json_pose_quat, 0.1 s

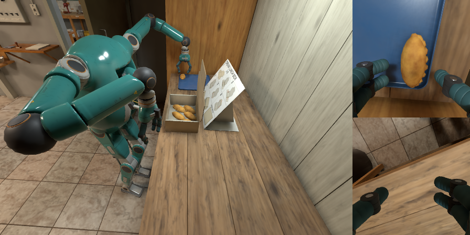R 348 -288 155, 0 0 -100, 17 99 0, 58, tips 0 -38 145, 12 37 147, -12 37 147. L 308 590 66, -2 1 -100, -97 -24 2, 58, tips 0 39 145, 12 -36 147, -12 -37 147. Base. Camera 542 -701 599, -17 76 -62, 97 23 2
{"right": {"position": [0.348, -0.288, 0.155], "rotation": [0.002, 0.084, 0.996, 0.002], "gripper": 0.058, "thumb": [0.000, -0.038, 0.145], "index": [0.012, 0.037, 0.147], "middle": [-0.012, 0.037, 0.147]}, "left": {"position": [0.308, 0.590, 0.066], "rotation": [0.003, 0.789, -0.614, -0.011], "gripper": 0.058, "thumb": [0.000, 0.039, 0.145], "index": [0.012, -0.036, 0.147], "middle": [-0.012, -0.037, 0.147]}, "base": [0.000, 0.000, 0.000]}

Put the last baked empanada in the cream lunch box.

{"right": {"gripper": 0.059, "thumb": [0.000, -0.038, 0.146], "middle": [-0.012, 0.038, 0.147]}, "left": {"position": [0.306, 0.589, 0.046], "rotation": [0.003, 0.786, -0.618, -0.011], "index": [0.012, -0.037, 0.147]}}
